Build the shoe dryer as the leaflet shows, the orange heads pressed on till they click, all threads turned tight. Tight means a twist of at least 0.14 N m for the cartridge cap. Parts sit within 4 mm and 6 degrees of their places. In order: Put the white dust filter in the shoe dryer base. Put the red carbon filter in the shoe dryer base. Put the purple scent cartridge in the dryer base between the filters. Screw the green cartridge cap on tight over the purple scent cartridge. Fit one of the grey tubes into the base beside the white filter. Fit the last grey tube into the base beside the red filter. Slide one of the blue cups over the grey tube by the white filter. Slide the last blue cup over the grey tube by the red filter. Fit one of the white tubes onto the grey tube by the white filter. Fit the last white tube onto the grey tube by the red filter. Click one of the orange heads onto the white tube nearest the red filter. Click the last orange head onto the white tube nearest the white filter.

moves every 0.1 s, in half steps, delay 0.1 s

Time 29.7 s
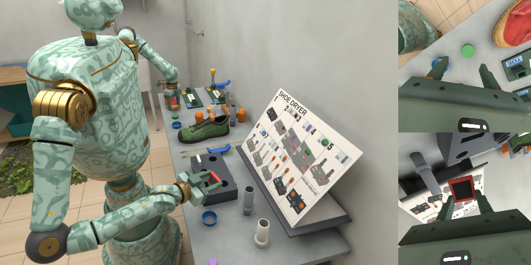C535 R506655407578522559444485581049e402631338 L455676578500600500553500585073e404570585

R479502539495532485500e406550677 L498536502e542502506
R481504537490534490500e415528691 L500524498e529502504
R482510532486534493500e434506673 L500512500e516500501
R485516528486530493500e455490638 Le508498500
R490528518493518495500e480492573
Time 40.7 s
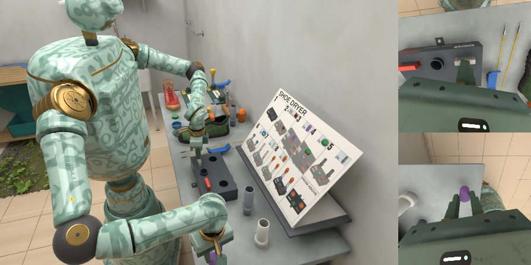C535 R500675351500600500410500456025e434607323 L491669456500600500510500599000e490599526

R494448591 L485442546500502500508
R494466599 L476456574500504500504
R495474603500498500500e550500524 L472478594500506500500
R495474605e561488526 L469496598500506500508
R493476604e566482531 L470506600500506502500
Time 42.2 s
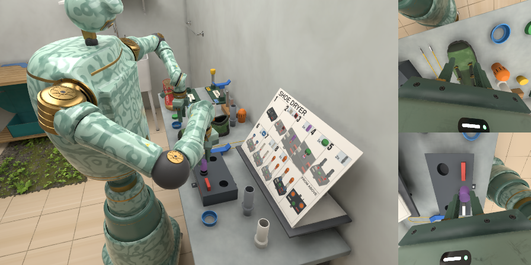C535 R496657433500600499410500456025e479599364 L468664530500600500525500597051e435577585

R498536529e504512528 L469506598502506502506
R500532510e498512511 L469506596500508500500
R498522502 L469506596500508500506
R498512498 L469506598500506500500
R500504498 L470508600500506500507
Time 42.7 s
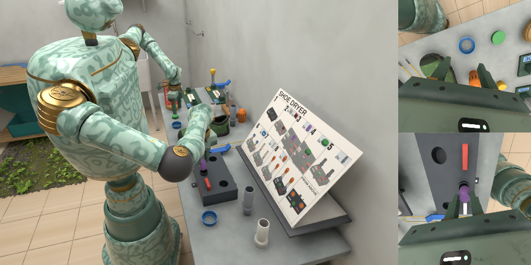C535 R496664437501600500410500456025e479602368 L460666556500600500531500595063e412565586

L471516596502506500500
L471528590502506500500
L476548572500506502500e502510502
L484562552
L493560526
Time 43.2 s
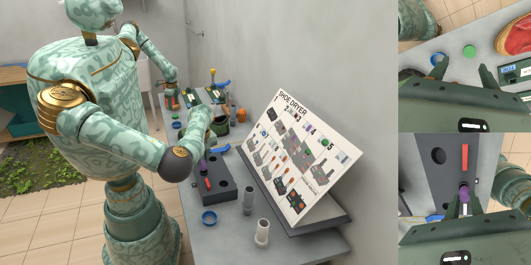C535 R496664437501600500410501456025e479602367 L454674577500600500535500594070e408563585

L496548509502500500503
L498534500
L500522500
L500510500
hold
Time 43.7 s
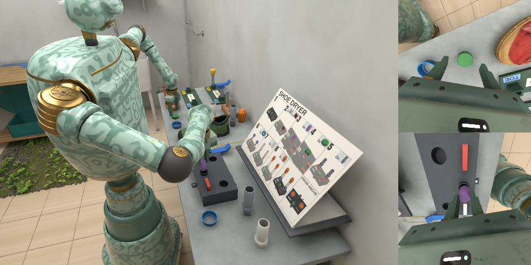C535 R496664437501600500410500456025e479602367 L454685579500600500535500594073e416568586

hold
hold
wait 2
R502504500 L502516502500502500500
R504510499502500502500 L504534501
R502514502 L504534501
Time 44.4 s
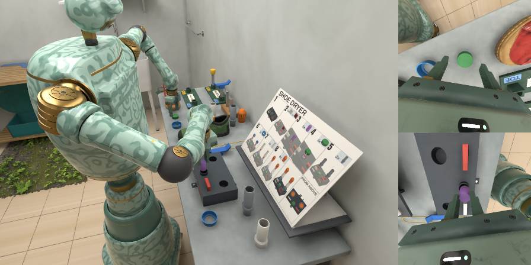C535 R496664436501600500410500456025e479602368 L454686579500600500536500593073e417569587

R502512500 L500524500500500500481
R500510500 L498516500
R498510498 L498510500
R498506500
hold
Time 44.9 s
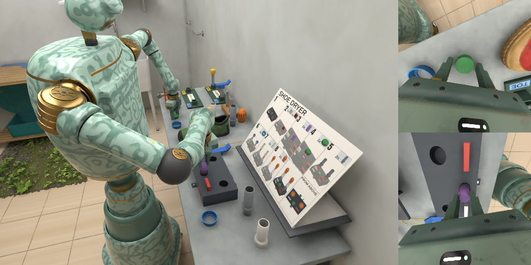C535 R496667437500600501410500456025e478603368 L454693579500600500536500593054e423573586

hold
hold
hold
R500518498 L500500500500500500480
R500530498e499508504
R498536498498500498500e501502506
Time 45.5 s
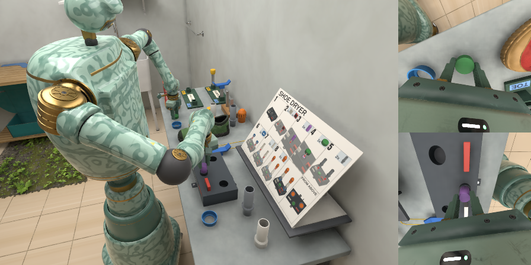C535 R496669437500600501410501456025e478604368 L454693579500600500536500593041e423573586

R498538498
R500530498 L502500500500500500491
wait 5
L502500500
R500514498
hold
L502500500
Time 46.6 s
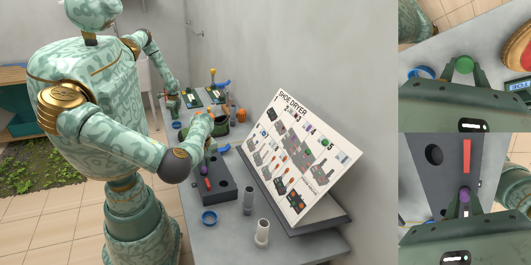C535 R496673437501600500410501456025e478604369 L454693579500600500536500593041e423573586

hold
R500512498
R500506498
R500500500500500502510
hold
R500498500500500500500
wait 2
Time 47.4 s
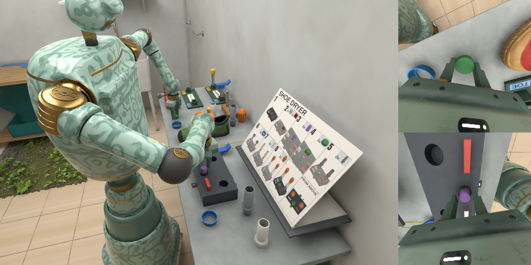C535 R496673437500600500410500456035e478604369 L455693579500600500536500593041e423573586

R500488498
R500476498500500502497
R500482498
R500494498
hold
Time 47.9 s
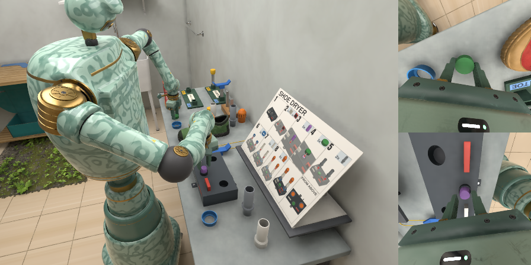C535 R496670437500600500410500456032e479602368 L455693579500600500536500593041e423573586

R498500500500500500468
hold
hold
hold
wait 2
R500504500
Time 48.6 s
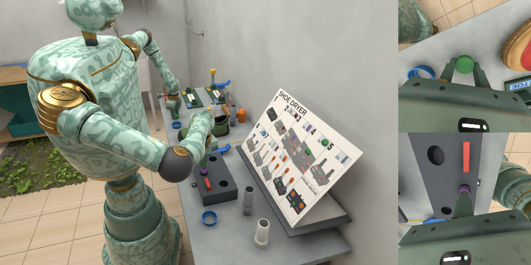C535 R496670437499600500410500456000e479602368 L455693579500600500536500593041e423573586

R500510500
R500518498
R500524498
R500536500
R498544500 L502500500
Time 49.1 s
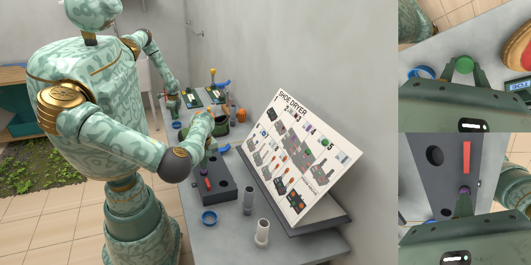C535 R496673436500600500410500456000e478604369 L454693579500600500536500593041e423573586

R498534500
hold
hold
R500498500 L500470500
R500482498 L502438500
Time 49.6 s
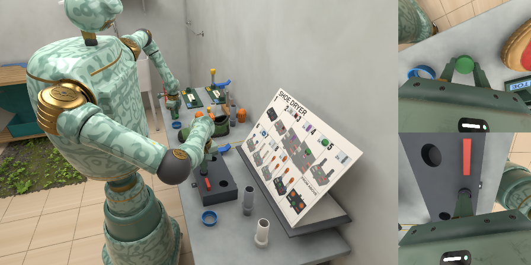C535 R496676436499600500410499456000e477605369 L454690579500600500536500593041e421572587

R501456487 L503412495e430458496
R503438473 L503400487e425460491
R508432449 L514400469
R512432428 L524412450498502500500
R516436417500500500500 L535434430498506500500
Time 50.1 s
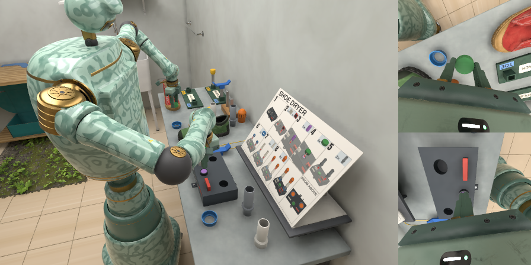C535 R497662428500600501410500456000e478598362 L457668575500600500536500593041e407563585

R514442411 L541458414500508500500
R516444409e469460427 L548478404500508500500
R516444411e464462432 L547492402498508500500
R516444411 L547498402498508500500
R515444413 L547500402500508500500
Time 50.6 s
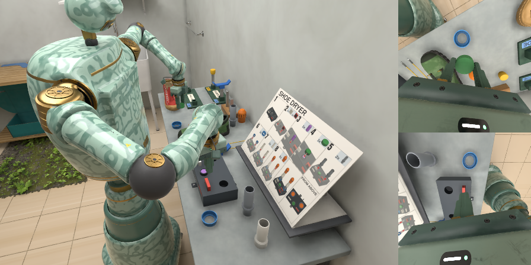C535 R502644402500600501410501456000e469584338 L470660548500600500544500590041e420568587

R514450420 L546500399500508500500
R512458430 L543498399498506498500
R508470449 L541498400498506498500
R504480469 L536498399500508500500e605546462
R503490485 L534498397500508500500e606540452
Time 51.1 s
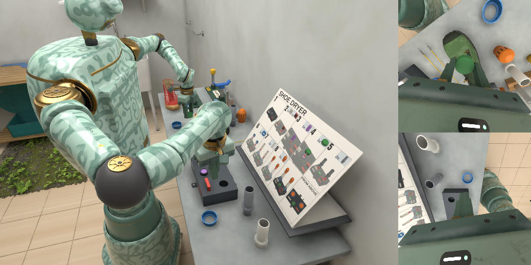C535 R504635386500600501410500456000e461577330 L480660524500600500549500587041e441580583

L534498397500508500500
L530500396498506500500
L525498395498506498500
R498498500 L521498396500508498500
L519498394500508498500
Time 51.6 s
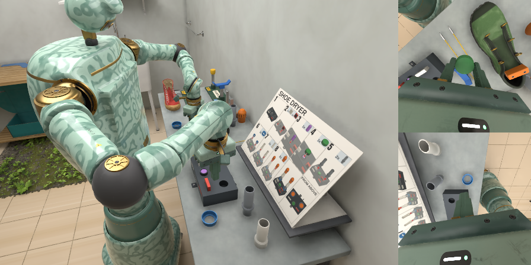C535 R504634385500600500410500456000e461576329 L489659492500600500556500583041e473591561

L517498392498508500500
L515498393498508500500
L513498393498508500500
L511498394498506498500
L511498394500506498500
